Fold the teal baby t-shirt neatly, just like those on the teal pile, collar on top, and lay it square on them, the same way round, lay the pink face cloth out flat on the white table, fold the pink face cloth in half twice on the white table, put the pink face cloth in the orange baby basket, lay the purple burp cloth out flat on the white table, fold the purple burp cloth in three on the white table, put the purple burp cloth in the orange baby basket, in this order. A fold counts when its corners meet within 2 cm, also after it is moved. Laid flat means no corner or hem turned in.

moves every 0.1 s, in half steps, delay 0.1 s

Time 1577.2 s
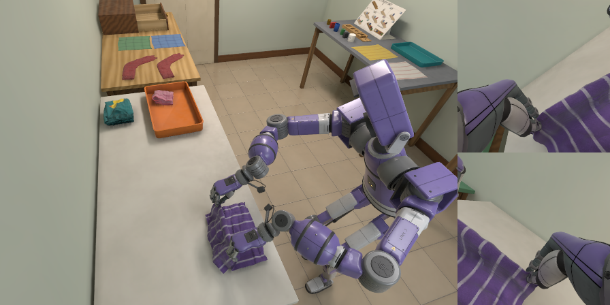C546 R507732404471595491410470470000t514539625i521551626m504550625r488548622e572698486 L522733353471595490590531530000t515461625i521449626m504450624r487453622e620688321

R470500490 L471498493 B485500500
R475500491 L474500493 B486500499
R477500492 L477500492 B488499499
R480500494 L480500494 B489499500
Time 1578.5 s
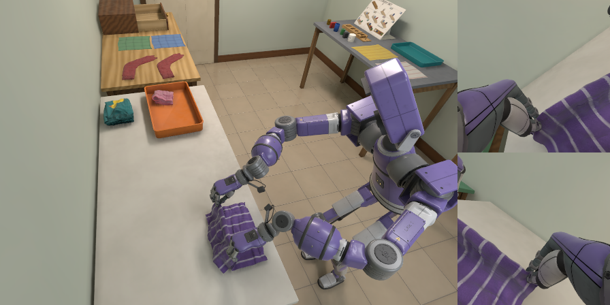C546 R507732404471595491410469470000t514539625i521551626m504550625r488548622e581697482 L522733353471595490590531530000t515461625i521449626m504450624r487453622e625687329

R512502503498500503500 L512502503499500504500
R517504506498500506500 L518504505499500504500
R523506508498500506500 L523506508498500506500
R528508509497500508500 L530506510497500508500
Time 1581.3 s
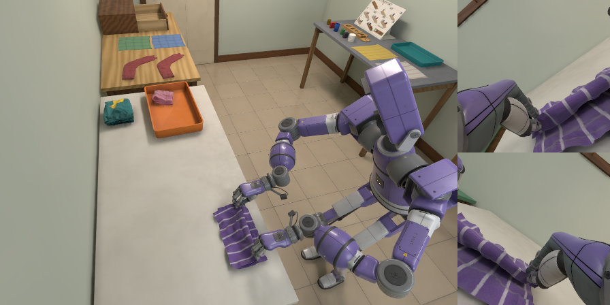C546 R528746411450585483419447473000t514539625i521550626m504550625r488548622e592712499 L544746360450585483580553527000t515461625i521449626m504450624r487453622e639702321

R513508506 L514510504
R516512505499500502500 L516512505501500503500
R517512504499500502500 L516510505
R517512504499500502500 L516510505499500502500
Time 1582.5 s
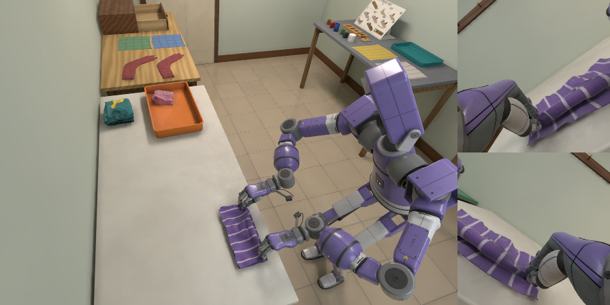C546 R534750413447583482421445474000t514539625i521550626m504550625r488548622e595716502 L550750363447583482579556526000t515461625i521449626m504450624r487453622e642706321

hold
R505500503501500503500 L502498501
R509500504 L504498501
R511500505 L506500502
R509500504 L506500502
hold
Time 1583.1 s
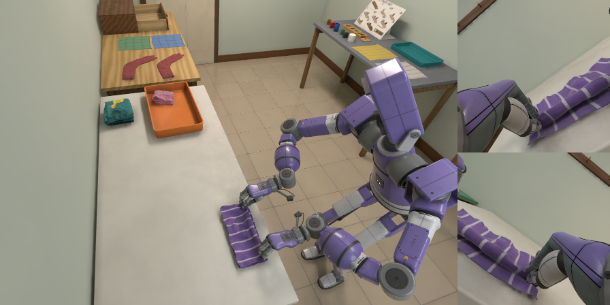C546 R536750414446583483422444474000t514539625i521550626m504550625r488548622e596716503 L551750363447583482579556526000t515461625i521449626m504450624r487453622e643706321

R502500501
hold
hold
R500498500t504531485i498482492m501492496r500501500 L500500500502502501500t504469485i498519491m500505497r500498500
Rt502514494i499498499m500503499r499510501 L502498501t502486494i499504498m500495500r500492501
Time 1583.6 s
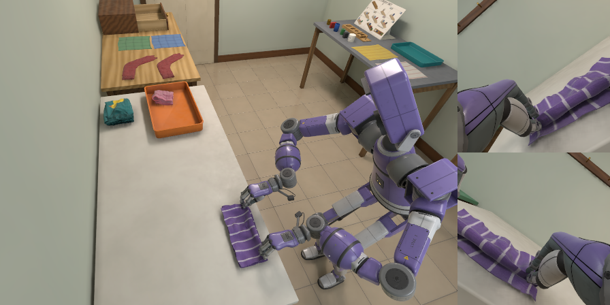C546 R537750414446583483422444474000t514539625i521550626m504550625r488548622e596717504 L551750363447583482579556526000t515461625i521449626m504450624r487453622e643706320

R503496499498500499500t501492499i500513500m500515500r500515500 Lt500507499i500488500m500488500r499483501e498492499
Rt501484500i500518500m499520501r500517500 L500498500t500516500i500483500m500483501r500483500
R500498500t501480501i500519499m500517501r501510499 L500498500t500519501i500482500m500484501r501489499
Rt500488501i500511499m500508500r500509499 Lt500512501i500489500m500491501r501491499
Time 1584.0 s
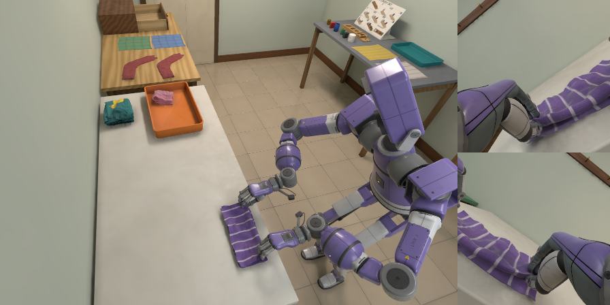C546 R537750414447583482421444474020t515530624i521564626m504566626r487563622e596716504 L551750363447583483579556526019t515470624i521436626m504436625r487436622e643705320

Rt500497500i500503500r500506500 Lt500503500i500496499
Rr500504500
Li500501500
hold
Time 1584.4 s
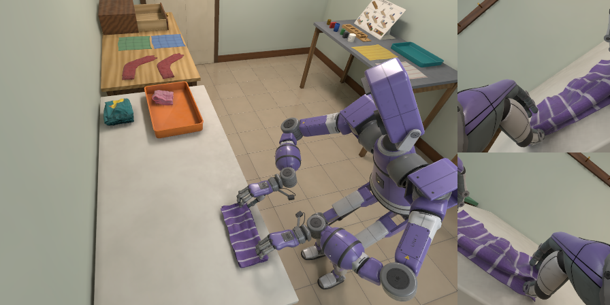C546 R537750414447583482421444474031t515524624i521570626m504570625r488570622e596716504 L552750363447583483579556526031t515476624i521430625m504430625r487429621e643705320

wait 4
R506500502e498508503 L506500502
R514498504501500498500 L512498503
R519494508502500497500 L520494506499500497500
R521488509502500497500 L522488507501498496500
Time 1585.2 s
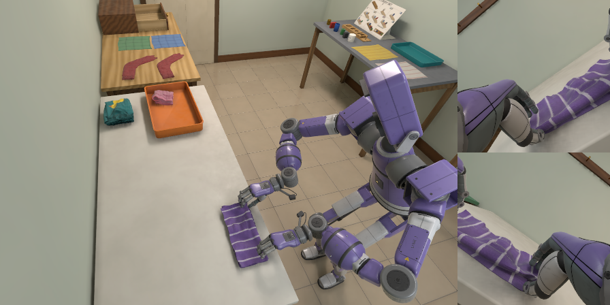C546 R539749415448583482421445474031t515524624i521570626m504570625r488570621e596717504 L553750364447583483579556526031t515476624i521430625m504430625r487429621e643706319

R521490509503500492500 L519488508501498491500
R516484508503500488500 L516482505502500489500
R508474505505500482500 L511474502505500484500
R504468505508500477500 L508470498507500478500
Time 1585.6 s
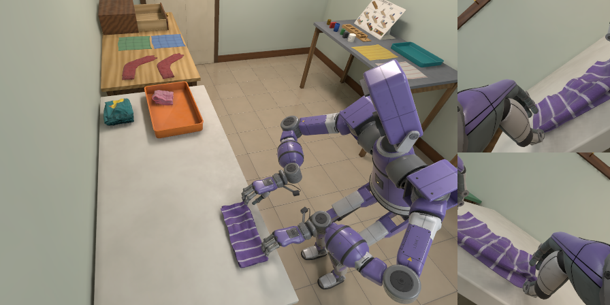C546 R543747417453587484417451473031t515524624i521570626m504570625r488570621e596715506 L558746365453587484582550527031t515476624i521430625m504430625r487429621e644704318

R500464507509500475500 L505464496507500474500
R497462508509500475500 L503462495509500472500e489454491
R496462507508500477500 L500462493509500475500e490458493
R494466506507500478500 L497466491507500478500e492462495
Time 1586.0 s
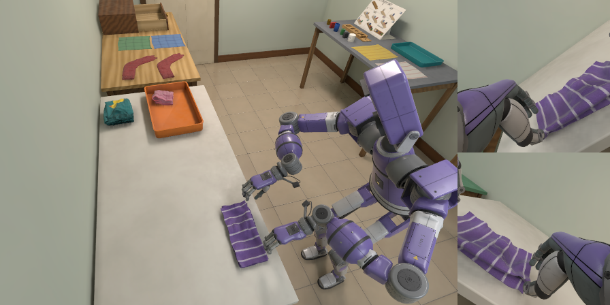C546 R543739418469595490410468470031t515524624i521570626m504570625r488570621e592709506 L559739364469594489590533530031t515476624i521430625m504430625r487429621e643697316

R491468506506500480500 L495468490506500480500
R487466506508500481500 L493466488506500480500
R483468508506500483500 L493468486506500483500
R483468508506500483500 L491468485505500484500
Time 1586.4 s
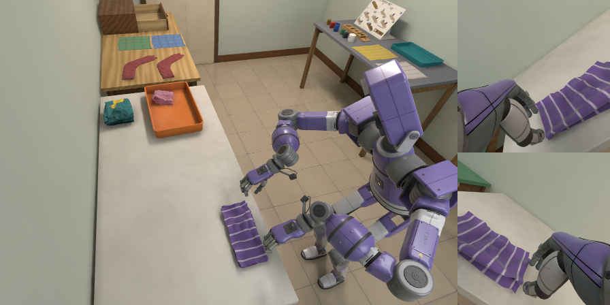C546 R542733420483598495407482469031t515524624i521570626m504570625r488570621e588702504 L559733362483598494593518531031t515476624i521430625m504430625r487429621e641690316

R483474508505500484500e487470491 L489472483504500486500
R484478506503500488500 L488478485503500488500
R485482505503500492500 L492484487504500491500
R491488503502500494500 L494488491502500494500
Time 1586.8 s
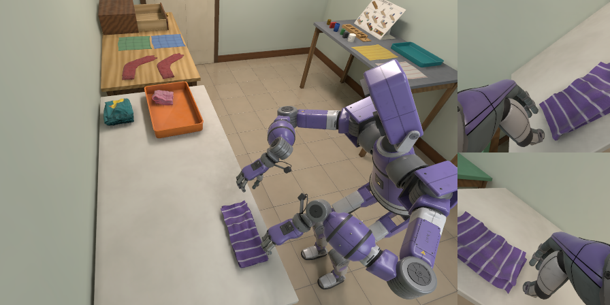C546 R539727421493600498405493468031t515524624i521570626m504570625r488570621e586697502 L557727359493600497595508531031t515476624i521430625m504430625r487429621e639686316

R494492501 L496492495
hold
R500500500
hold
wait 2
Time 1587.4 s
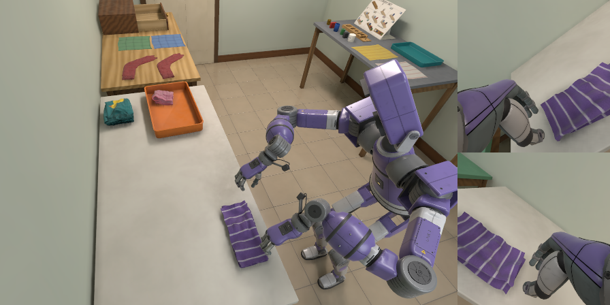C546 R538726422495600498405495468031t515524624i521570626m504570625r488570621e585696501 L556726358494600497595506531031t515476624i521430625m504430625r487429621e639684316

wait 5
R493504496t500505500i500494500m500495500r500495500 L494504498501500498500t500495500i500505500m500505500r500504500
R484508487501502498500 L484508499
R474514481502502497500t500505500i500494500m500495500r500495500 L474514500502502497500i500506500m500505500r500504500
R469518475502502497500t500504500i500493500m500495500r500495500 L467518500502502497500t500496500i500506500m500505500r500504500
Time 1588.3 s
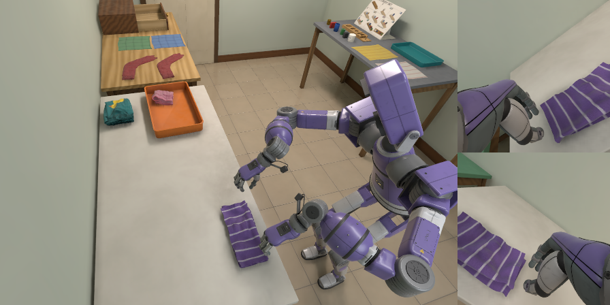C546 R536727420496600499405496469023t515528624i521565626m504566625r488566622e584696500 L554727358495600498595505531023t515472624i521435626m504434625r487433621e638685317

R462524470501502496500t500504500i500494500m500495500r500495500 L461524501503502495500t500496500i500506500m500505500r500504500
R460530467501504496500t500504500i500493499m500495500r500495500 L457530503502502497500i500506500m500505500r500504500
R461534468t500504500i500493499m500495500r500495500 L457534503502504497500t500496500i500506500m500505500r500504500e472508525
R464538467501502498500t500504500i500494500m500495500r500495500 L459538504t500496500i500506500m500505500r500504500e472508525
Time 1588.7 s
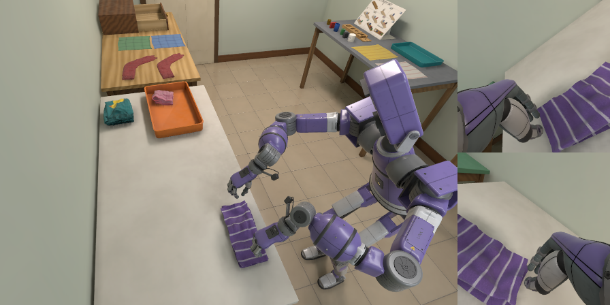C546 R528733414500600500404499471011t515532624i521557625m504560625r488560622e582697491 L546733359499600500596501530012t515468624i521442626m504440625r487437621e633687321

R469540468t499504500i500496500m500495500r500495500 L462538504t500496500i500506500m500505500r500504500
R470542469t499505500i500496500m500495500r500495500 L465542506500500500500t500496500i500505500m500505500r500504500
R474544471t500505500m500495500r500495500 L467544507t500496500m500505500r500504500
R480546472t500505500m500495500r500496500e500510464 L469546511500500500500t500496500m500504500r500505500
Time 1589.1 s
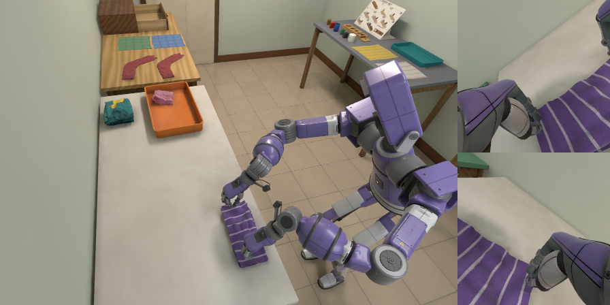C546 R521741407500600500404500471001t515537624i521552626m504554625r488554622e581700482 L538741359500600501596500529001t515464624i521448626m504446626r487442621e628690326

R487546480t500505500e502510475 L478546507t499496500m500503500r500505500
R494542491t501509497i500494498m500498499 L491544503t499495500r500505500
R500534500t502520492i499488495m500495497 L498534499t500496498i500503498m500502499
R502526501t502520491m500494497 L502528501t501488495i499508497m500504498
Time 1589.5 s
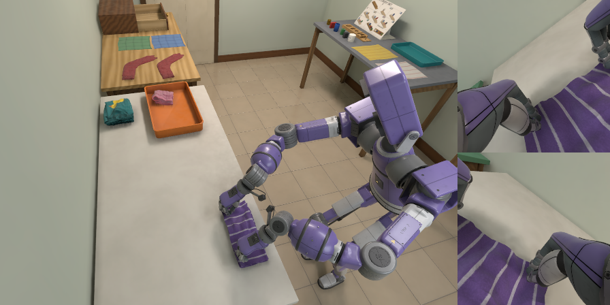C546 R519750404500600500404500471000t515542624i521551626m504550625r488551622e581702476 L535750361500600501596499529000t515460625i521448626m504449626r487448622e624694331

R500512500t502512495i499489496m500497498r500496500 Lt502485494i499510496m500504498
Rt504521490i498484493m501494497 Lt504474488i498519492m501508496r500504500
Rt505529484i497478490m501492496 L500500500t505469484i497523489m501509495
Rm501492496
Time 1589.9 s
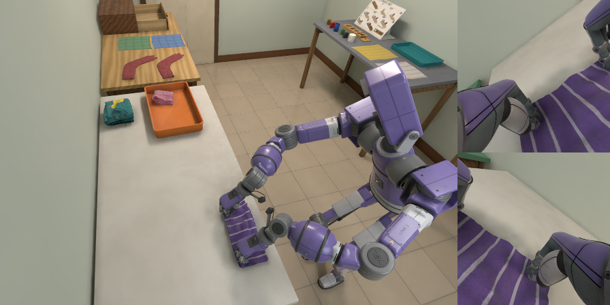C546 R519753404500600500404500471000t514544623i521550626m504549624r488548622e582704476 L535753361500600501596500529000t514456623i521450626m505451625r487451622e625696331

hold
Lt505472485
hold
hold
hold
hold
hold
Li496520490
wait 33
R501500503
hold
R501500506
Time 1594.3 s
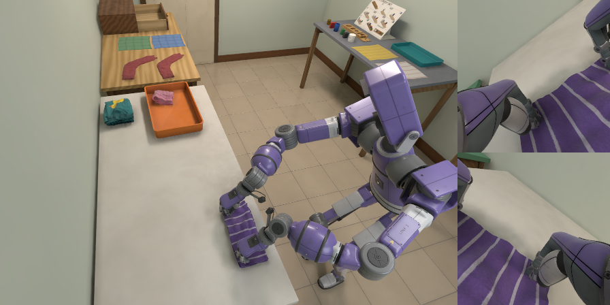C546 R519753404500600500404500471000t513546623i521548625m504549625r488547622e582704476 L535753361500600501596500529000t514455623i522452625m505451625r487453621e625696331

R501500506
R502500508500502500500
R503500507
R502500508
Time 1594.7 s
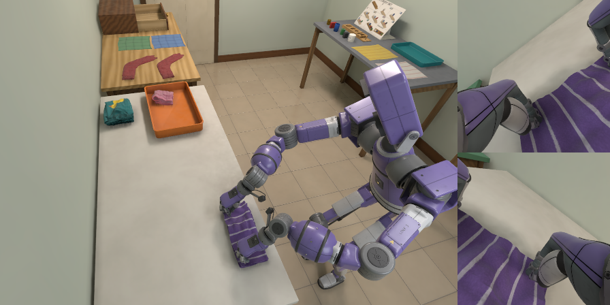C546 R519753405500600500404500472000t513546623i521548625m504549625r488547622e582704478 L535753361500600501596500529000t514455623i522452625m505451625r487453621e625696331

R502502508
R502502508
R503500507
R501498506
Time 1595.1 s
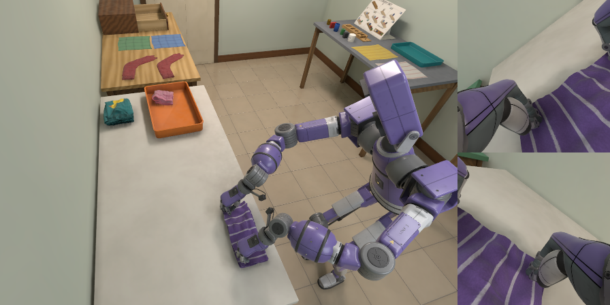C546 R520753407500600500404500472000t513546623i521548625m504549625r488547622e582705479 L535753361500600501596500529000t514455623i522452625m505451625r487453621e625696331

R501500503
R501500503
hold
hold
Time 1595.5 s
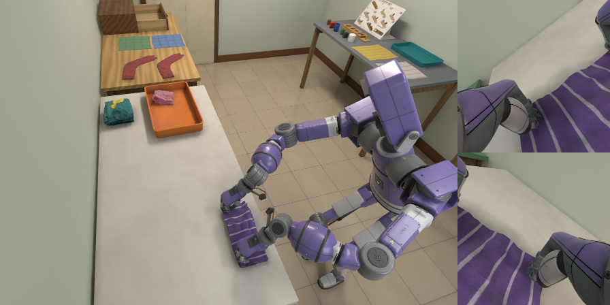C546 R520753408500600500404500472000t513546623i521548625m504549625r488547622e582705480 L535753361500600501596500529000t514455623i522452625m505451625r487453621e625696331

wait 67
R500502500 L500502500
R500504500
R500506500 L498504499
R501504498 L498504499498502499500
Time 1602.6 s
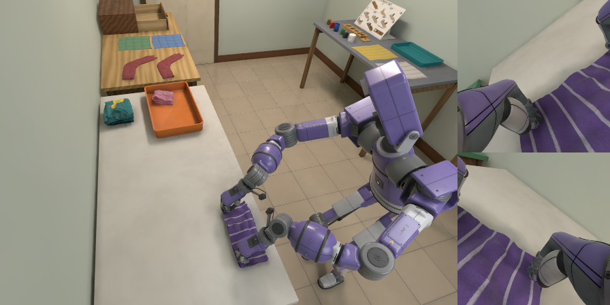C546 R520753408500600500404500472000t513546623i521548625m504549625r488547622e583705480 L535753361500600501596500529000t514455623i522452625m505451625r487453621e625696331

R501502498501498498500
hold
R500500500500500500500 L500500500
R500500500
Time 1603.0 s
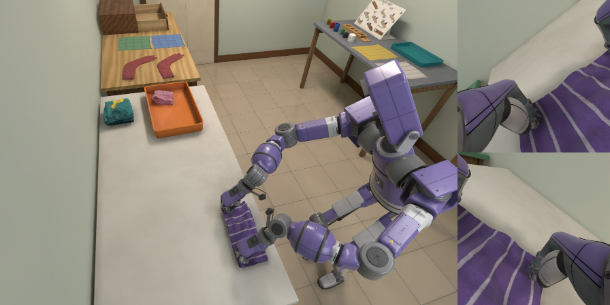C546 R520754408501600500404501471000t513546623i521548625m504549625r488547622e583705480 L535754361501600500596499528000t514455623i522452625m505451625r487453621e624696332

hold
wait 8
R501500503
R501500506
R502500508
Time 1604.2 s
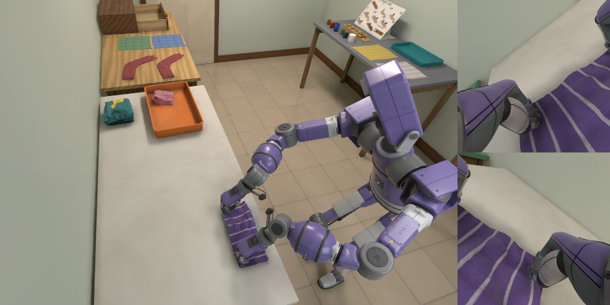C546 R520754408500600500404500472000t513546623i521548625m504549625r488547622e583705480 L535754361501600500596499528000t514455623i522452625m505451625r487453621e624696332

R503500509
R504500512
R504500512
R503500509
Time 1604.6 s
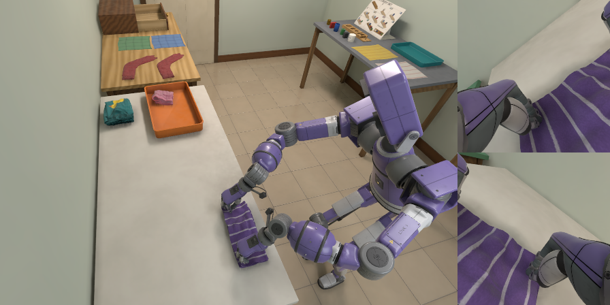C546 R521753410500600500404500472000t513546623i521548625m504549625r488547622e583705482 L535754361501600500596500528000t514455623i522452625m505451625r487453621e624696332

R501500506
hold
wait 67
R500496500
R500490500
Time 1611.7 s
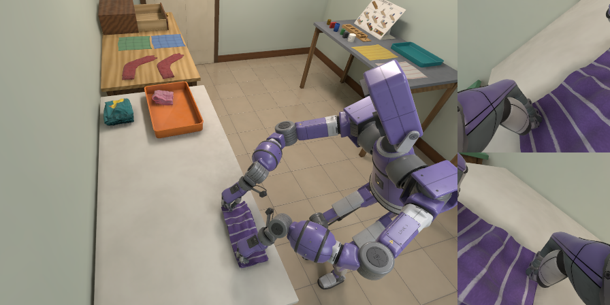C546 R521753411500600500404500472000t513546623i521548625m504549625r488547622e583705484 L535754361501600500596500528000t514455623i522452625m505451625r487453621e624696332

R500482500 L500500500501498503500
R499480497
R497484491
R494492484
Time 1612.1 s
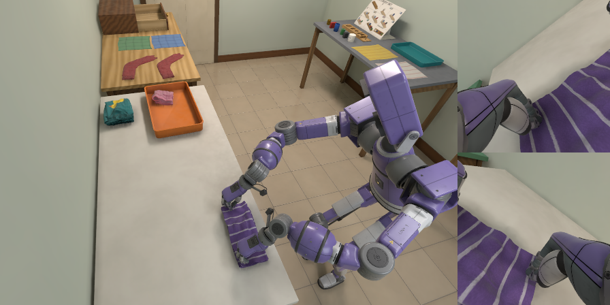C546 R521751411500600500404500472000t513546623i521548625m504549625r488547622e583704484 L535754361499600500596501529000t514455623i522452625m505451625r487453621e625696331

R491498477 L499502502
R491500473499500502500
R492502476
R496506483
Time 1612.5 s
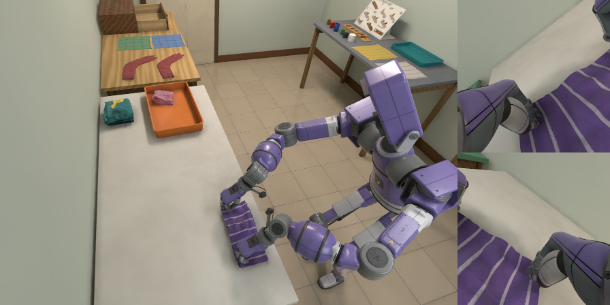C546 R520749407500600500404500472000t513546623i521548625m504549625r488547622e582704479 L534754361499600500596501529000t514455623i522452625m505451625r487453621e625696332

R498512492t505518492i499489494m501495497r500504500
R501520496t503510496i500494497m500498499
R499520497t501501499i500499499m499500500e501502498
R498516499t500499500i498499500r500499500
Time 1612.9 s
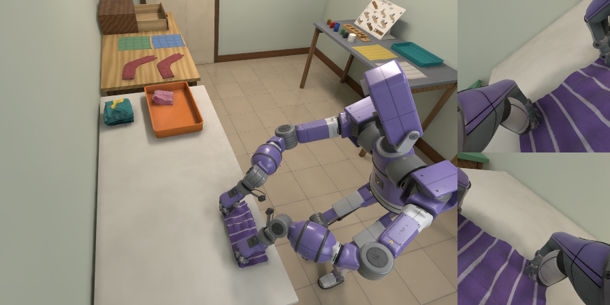C546 R519752405500600500404500472000t514546623i524549625m504550625r488550622e582705477 L534754361499600500596501529000t514455623i522452625m505451625r487453621e625696332

Rt502510495i497490496m501497498r500496500
Rt504523489i496483493m501493497
Rt505529484i496480490m501491495
Rt506528485i496480490m501491495
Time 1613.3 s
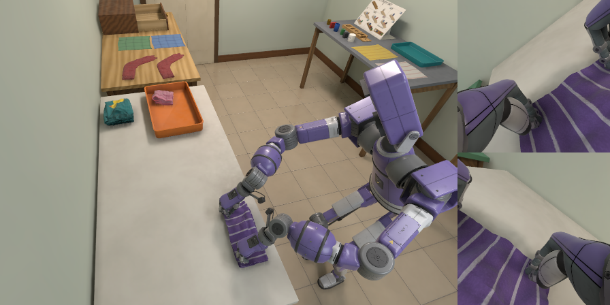C546 R519754404500600500404500472000t514546622i523549625m503549625r488547622e582705476 L535754361499600500596501529000t514455623i522452625m505451625r487453621e625696332

Rt506526486
Rm503492496
hold
hold
